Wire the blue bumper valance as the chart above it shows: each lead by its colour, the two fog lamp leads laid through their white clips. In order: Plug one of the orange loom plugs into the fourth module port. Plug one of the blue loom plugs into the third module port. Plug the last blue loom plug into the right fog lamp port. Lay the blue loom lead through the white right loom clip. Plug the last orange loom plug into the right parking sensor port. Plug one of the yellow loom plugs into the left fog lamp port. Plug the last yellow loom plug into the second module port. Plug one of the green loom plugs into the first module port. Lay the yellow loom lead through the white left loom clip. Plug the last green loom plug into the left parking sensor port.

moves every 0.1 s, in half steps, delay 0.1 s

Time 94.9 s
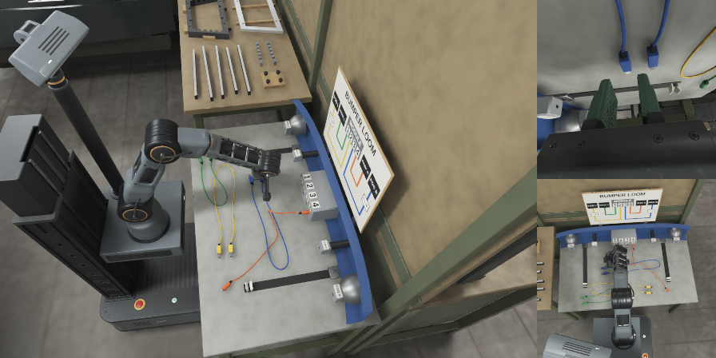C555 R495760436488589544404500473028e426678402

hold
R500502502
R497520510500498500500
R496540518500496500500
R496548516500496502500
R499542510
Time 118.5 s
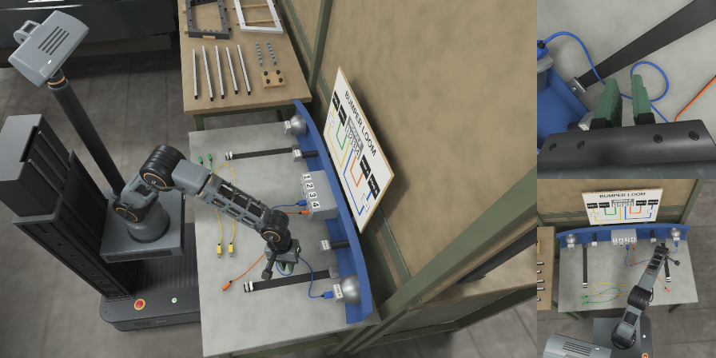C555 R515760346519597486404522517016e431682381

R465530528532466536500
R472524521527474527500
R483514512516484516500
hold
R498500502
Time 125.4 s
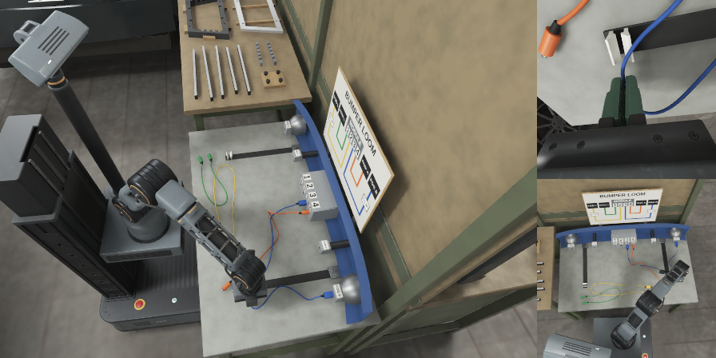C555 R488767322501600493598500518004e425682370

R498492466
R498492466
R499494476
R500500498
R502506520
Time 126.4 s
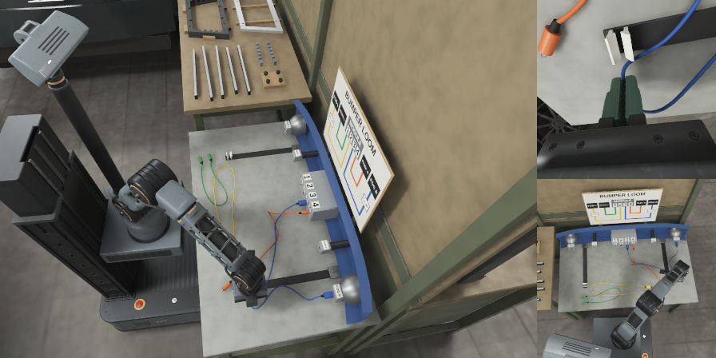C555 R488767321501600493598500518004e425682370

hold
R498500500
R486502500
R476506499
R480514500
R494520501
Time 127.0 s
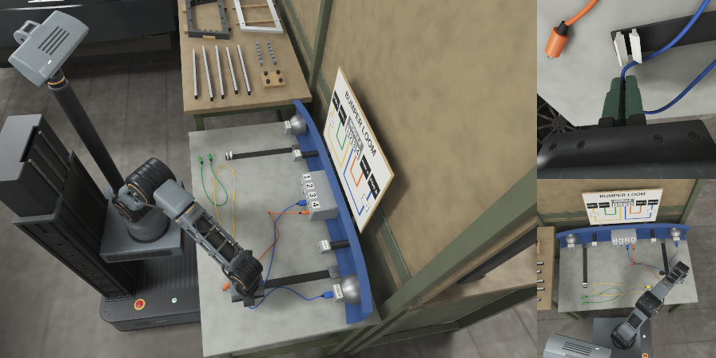C555 R484768322501600493598500519004e423681371

R506522505
R513518506
R517514506
R520514504
R514512500
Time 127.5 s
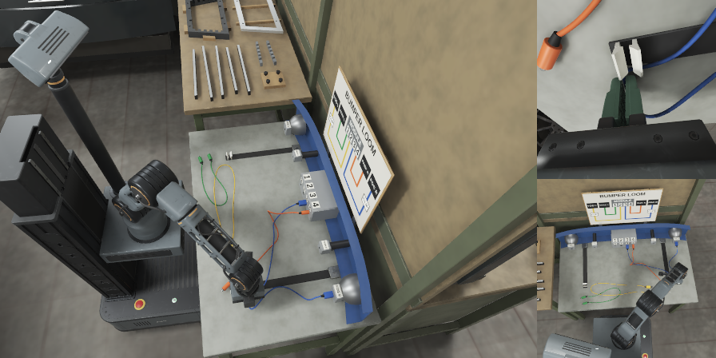C555 R487773323501600493598501519004e426683369

R507510495
R503506488
R504502484
R502502486
hold
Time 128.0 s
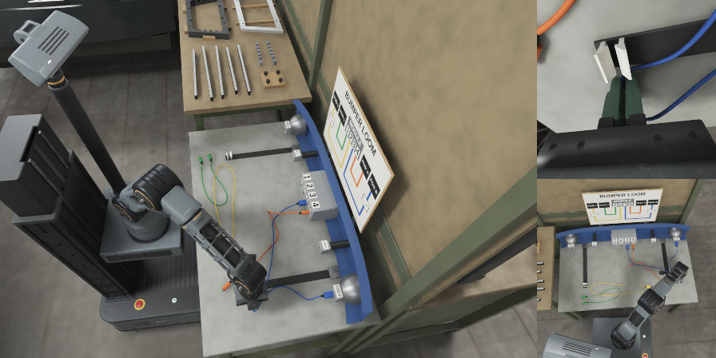C555 R489774320501600493598500518004e428684368

hold
hold
R500502500500500500540
R500502500502500500540
R504500502514500504540
R507498507528500505540
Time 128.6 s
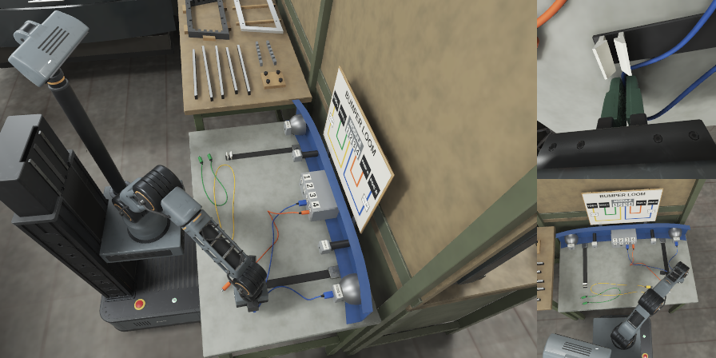C555 R489774320500600497598500518014e428685367

R509492509536500506536
R507480509536500506500
R507460509524500505500
R505444507
R503440506
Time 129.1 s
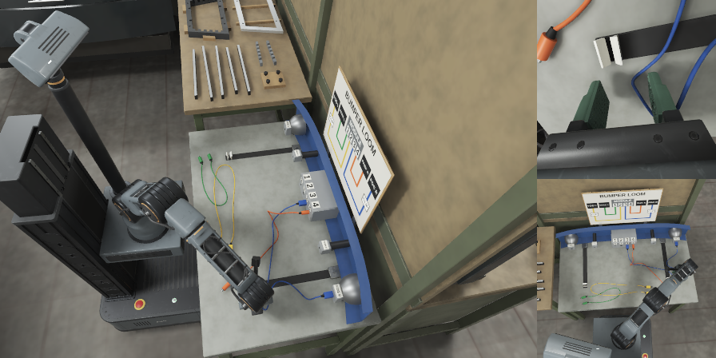C555 R491765323496598521598500518050e431689362

R504450504
R502470502
hold
hold
hold
R504496498496512500497
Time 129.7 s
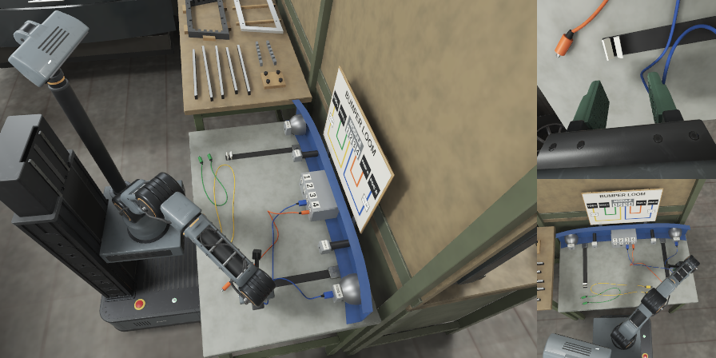C555 R491760323496598520598500518050e429687364

R508492497490526499492
R512488497486540500500
R515490496481548504489
R517494496481554506500
R515500496483556506497
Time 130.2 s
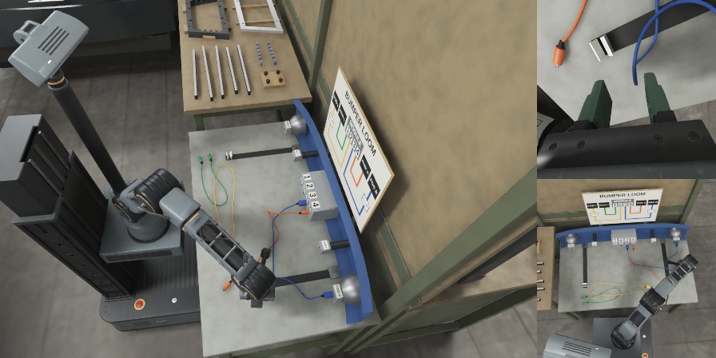C555 R494758322499600510599502487039e429686367

R515502496483556506500
R515502496481552506500
R511502495483544504500
R508502497488534501500
R504502498494520499500
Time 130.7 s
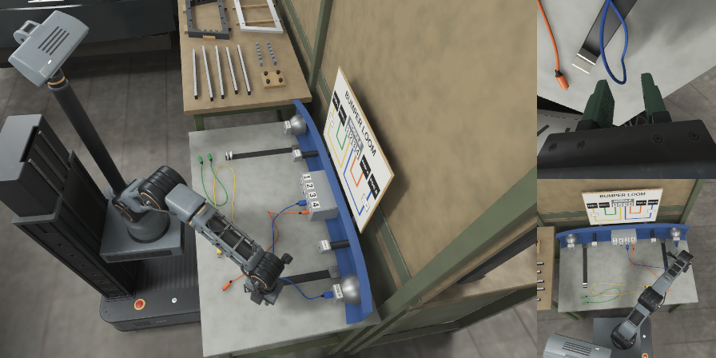C555 R497758321496600496583501444036e431686368

R502500500498506500497
hold
hold
hold
hold
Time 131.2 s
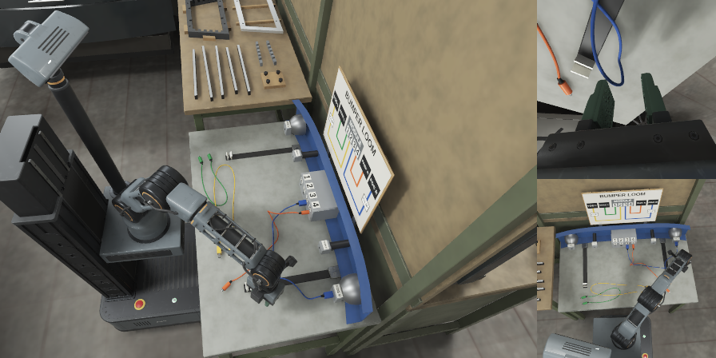C555 R498758321496600494579500439033e431686369

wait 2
R492502503500504500500
R487504507500508500500
R487510507500508500503
R489520505500506500497
R496534502
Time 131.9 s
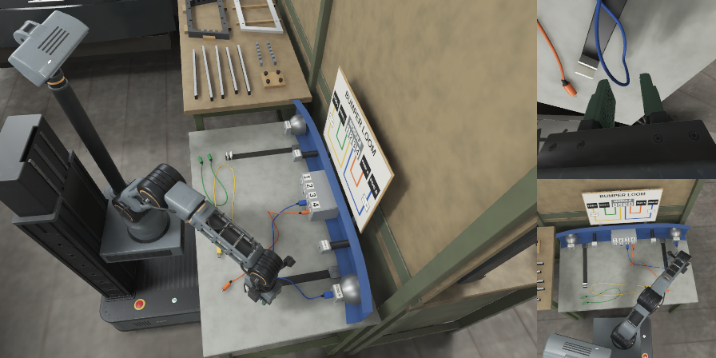C555 R496760322496600495577500436033e430685369

R500544498500502500486
R504550496
R502548496500500500478
R502540498
R502532500
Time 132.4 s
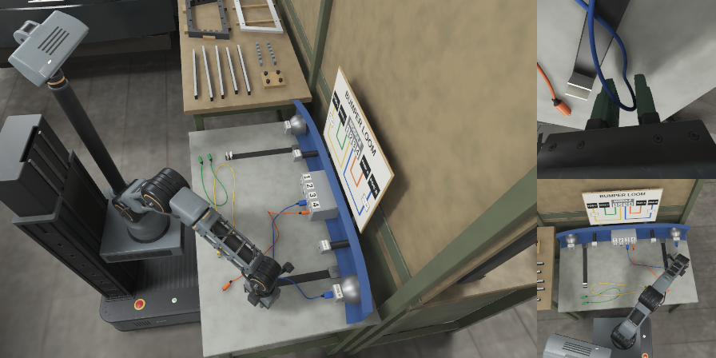C555 R496772322496600495576500435014e433688367

R500518500
R500506500
hold
hold
R500502500500500502497
hold
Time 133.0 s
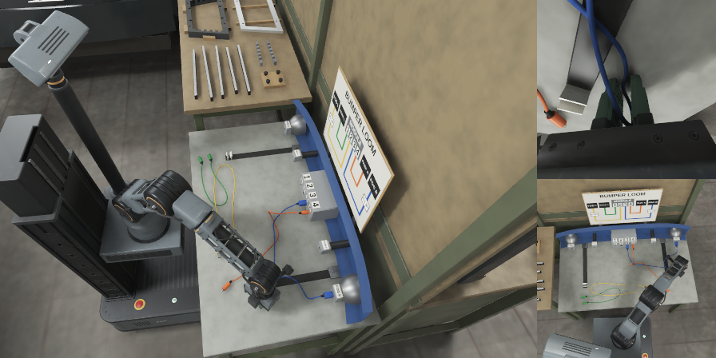C555 R496774322495600495576500435014e434689367

hold
R500502500500500500496
hold
R498502500500500500497
hold
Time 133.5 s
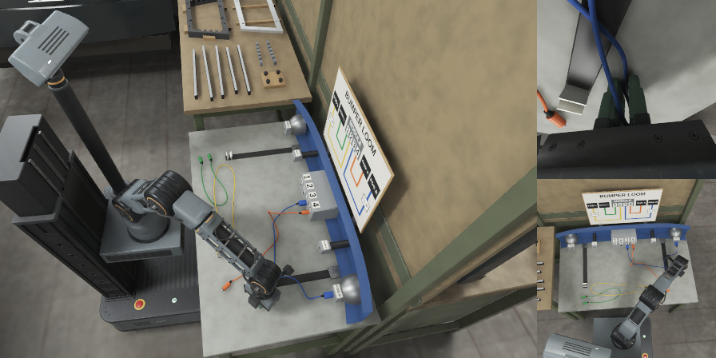C555 R496774322496600494576500435004e434689367

hold
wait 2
R500478500
R498456500502496500500
R494446499500482500500
R486456498500466500500
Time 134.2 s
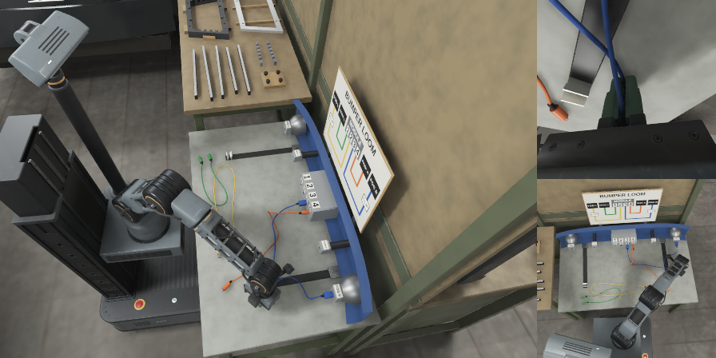C555 R495767321496600495579500439004e431687368

R480474500502450500500
R476490497502440500500
R476498497502434500500
R476498497502434500500
R474500497500434500500
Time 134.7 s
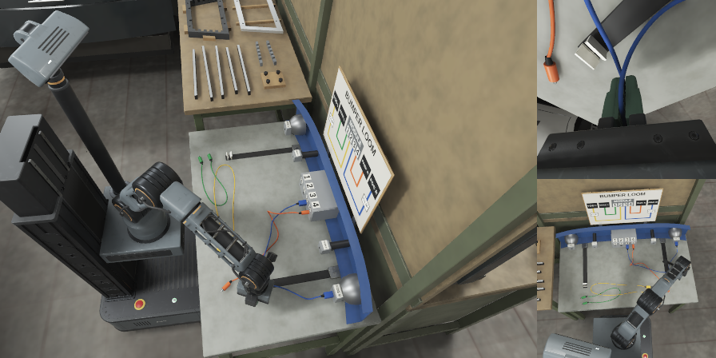C555 R490764321499600494598500483004e426682370

R474500499500434500500
R478500500500436500500
R484500500498440500500
R498506504498450500500
R513512510500462500500
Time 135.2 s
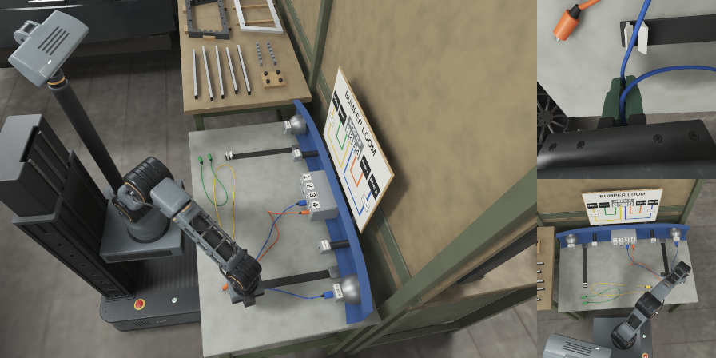C555 R485764321502600494592500539004e422680371

R525516513500474500500
R525514513500480500500
R517508508500488500500
hold
R500500500
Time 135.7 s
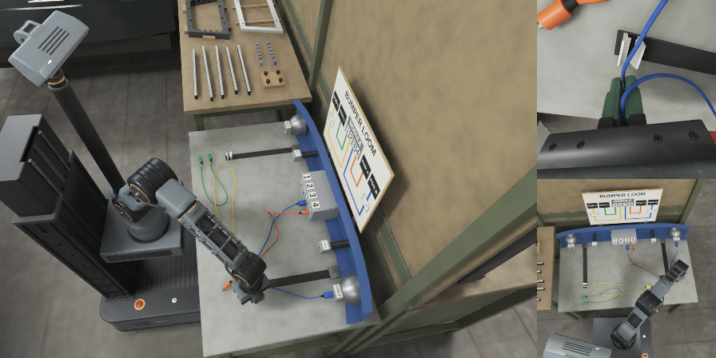C555 R490767323503600494583500556004e425681371

hold
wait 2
R500512500500496500500
R502522498500494500500
R502526498
R502524498500504498500
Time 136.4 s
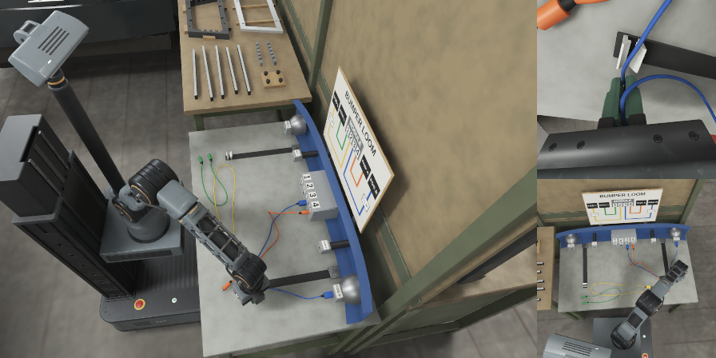C555 R490770323504600494581500558004e426683370

R500522498500512498500
R500520496500520500500
R501512490500524500500
R502504486500524500500
R501502488500516500500
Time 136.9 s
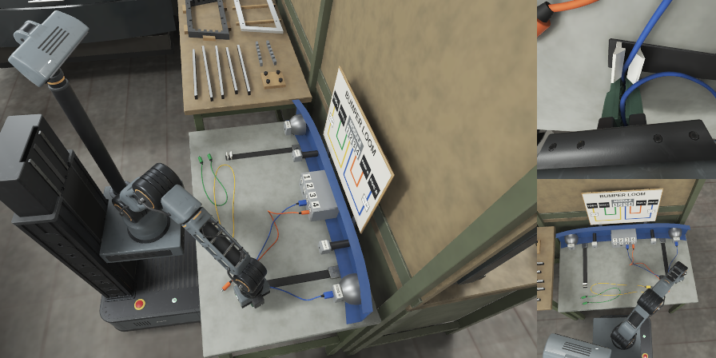C555 R490774322503600494589500546004e428684368

hold
hold
hold
R502500502494488495500
R504500502489476493500
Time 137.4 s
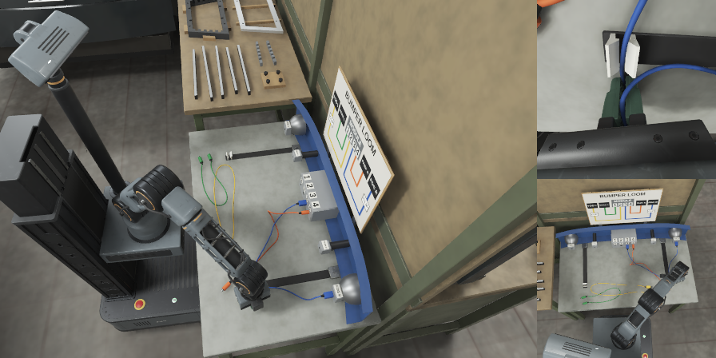C555 R490774321504600493590499544004e428684368

R506498503487470490500
R506498503487470490500
R506498503487472490500
R504498502487474492500
R502500502490484497500
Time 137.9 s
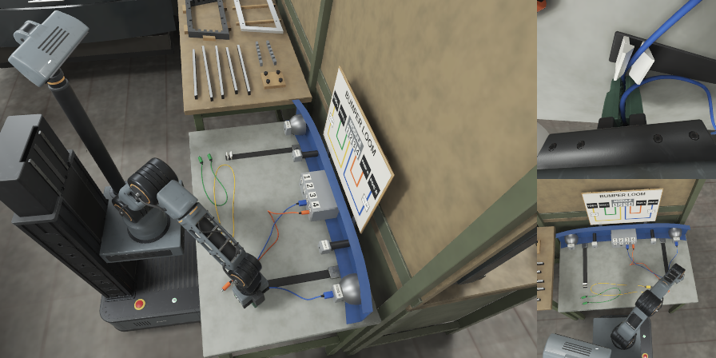C555 R491774322515597483575499566004e424681371

hold
hold
R498502504504506500500
R495502506506514503500
R495502508506518505500
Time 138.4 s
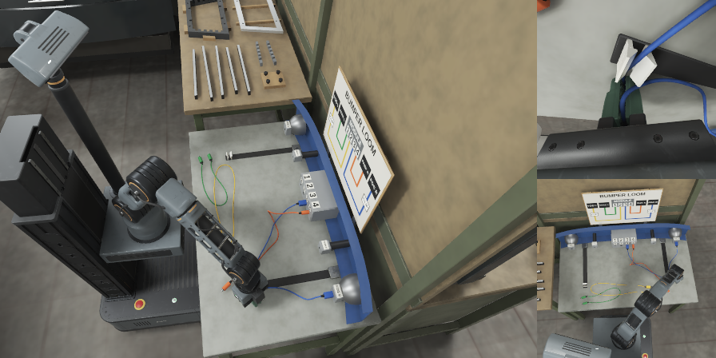C555 R491774322515597483577500564004e424681372

R495502509506516505500
hold
R497502508502504502500
R499502508
hold
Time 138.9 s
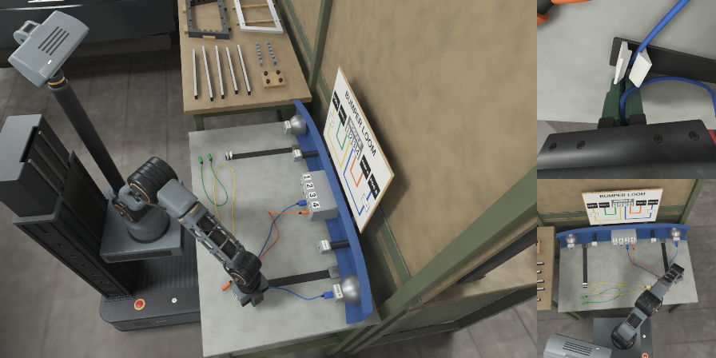C555 R490774322511598484582500558004e425681372

R499502508502500502538
R500502502508508505500
R500502496511518505500
R502500486513524506500
R501498476513524506500
R501496474511526505500
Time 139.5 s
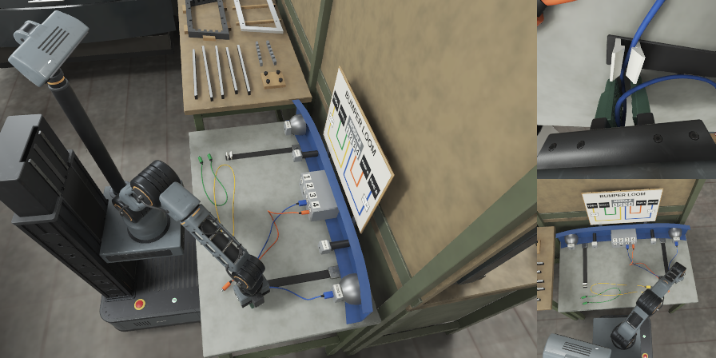C555 R491774320505600492589499545028e428684368

R503494474509526505500
R503488472511526505500
R501476472511526505500
R498454480506522503500
R497438490502514500500
